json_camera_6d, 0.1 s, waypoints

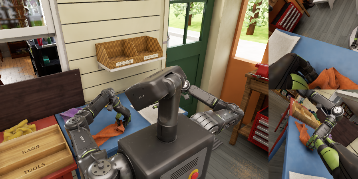R 146 136 1125, -30 88 38, -94 -20 -27, 30, tips 55 104 74, 27 143 96, 4 153 102, -18 145 98, -40 123 86. L -73 215 1122, -15 88 46, -99 -11 -12, 15, tips 15 -30 124, 21 -60 125, 4 -58 125, -13 -56 122, -28 -57 109. Base. Camera 1536, -2 -89 -46
{"right": {"position": [0.146, 0.136, 1.125], "rotation": [0.164, 0.440, -0.883, -0.941, -0.198, -0.273], "gripper": 0.030, "thumb": [0.055, 0.104, 0.074], "index": [0.027, 0.143, 0.096], "middle": [0.004, 0.153, 0.102], "ring": [-0.018, 0.145, 0.098], "little": [-0.040, 0.123, 0.086]}, "left": {"position": [-0.073, 0.215, 1.122], "rotation": [0.056, 0.468, -0.882, -0.987, -0.108, -0.120], "gripper": 0.015, "thumb": [0.015, -0.030, 0.124], "index": [0.021, -0.060, 0.125], "middle": [0.004, -0.058, 0.125], "ring": [-0.013, -0.056, 0.122], "little": [-0.028, -0.057, 0.109]}, "base": [0.000, 0.000, 0.000]}

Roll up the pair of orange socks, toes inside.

{"right": {"position": [0.145, 0.136, 1.125], "rotation": [0.164, 0.440, -0.883, -0.941, -0.198, -0.273], "gripper": 0.030, "thumb": [0.055, 0.104, 0.074], "index": [0.027, 0.143, 0.096], "middle": [0.004, 0.154, 0.102], "ring": [-0.018, 0.145, 0.098], "little": [-0.040, 0.123, 0.086]}, "left": {"position": [-0.078, 0.216, 1.123], "rotation": [0.057, 0.467, -0.882, -0.987, -0.104, -0.119], "gripper": 0.009, "thumb": [0.015, -0.028, 0.125], "index": [0.021, -0.053, 0.125], "middle": [0.004, -0.050, 0.125], "ring": [-0.012, -0.047, 0.122], "little": [-0.028, -0.050, 0.109]}, "base": [0.000, 0.000, 0.000]}
